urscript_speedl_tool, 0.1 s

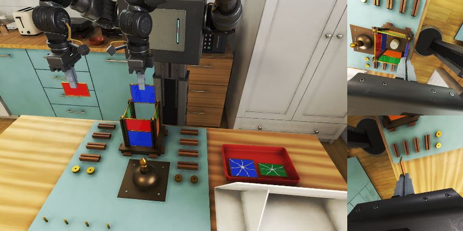R -345 363 623, 0 100 0, -10 0 -100, 2. L -108 372 630, 0 100 0, 9 0 100, 2. Base. Camera 610, 0 63 78, 100 -1 0

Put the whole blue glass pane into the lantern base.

speedl(in_tool([0.000, 0.000, 0.000, 0.00, 0.00, 0.00]), a=5) # right
rq_move(255) # right
speedl(in_tool([0.001, -0.001, 0.130, 0.00, 0.00, 0.00]), a=5) # left
rq_move(255) # left
set_base([0.000, 0.000, 0.00])
